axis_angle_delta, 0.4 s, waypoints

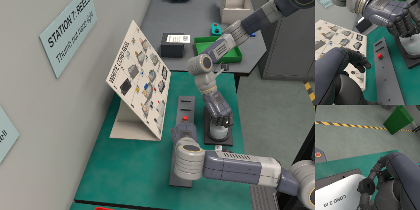R 336 29 76, 0 0 -100, -64 77 0, 14, tips 18 26 106, 18 66 108, 6 45 64, -10 42 57, -21 41 52. L 452 166 122, 4 -34 -94, -9 94 -34, 65, tips 15 -7 125, 24 -87 126, 7 -86 125, -10 -40 66, -21 -39 60. Base. Camera 459 691 794, 12 -72 -69, -99 -11 -6

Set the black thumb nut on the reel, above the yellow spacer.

right position: 0.0 -0.1 -0.9; rotation: 0.51 0.68 -0.53 0.4; gripper: 0.0; thumb: 0.0 0.2 -0.1; index: 0.1 -0.5 -0.2; middle: 0.0 0.0 0.0; ring: 0.0 0.0 0.0; little: 0.0 0.0 0.0
left position: 0.0 0.0 0.0; gripper: 6.4; thumb: 0.0 0.0 0.0; index: 0.0 0.0 0.0; middle: 0.0 0.0 0.0; ring: 0.0 0.0 -0.1; little: 0.0 -0.1 -0.1
base: 0.0 0.0 0.0
